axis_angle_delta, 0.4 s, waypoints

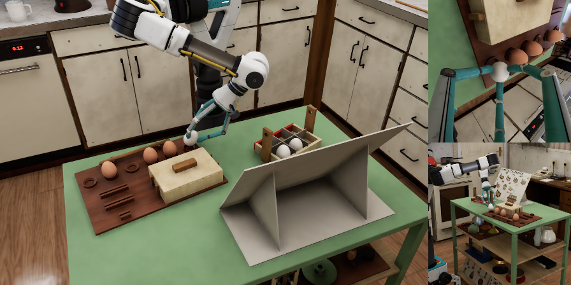R 467 -283 62, -26 -59 -77, -56 -56 62, 31, tips 0 -21 199, 19 12 199, -20 11 199. Base. Camera 1342 -627 737, -72 34 -60, 45 89 -3

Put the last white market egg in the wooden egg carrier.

position: 3.0 5.8 5.3; rotation: 0.23 -0.66 -0.71 12.7; gripper: 1.6; thumb: 0.0 1.0 -0.3; index: -1.3 -0.9 -0.5; middle: 1.2 -0.7 -0.4
base: 0.0 0.0 0.0
